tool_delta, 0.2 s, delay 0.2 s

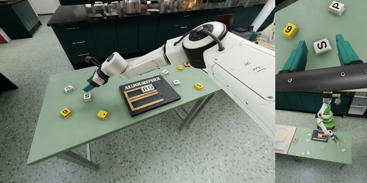R -274 390 411, -79 61 -1, -2 -1 100, 60. Base. Head -29 47. Camera 494, 0 73 68, 100 0 0

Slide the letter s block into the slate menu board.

R482494545520501485500
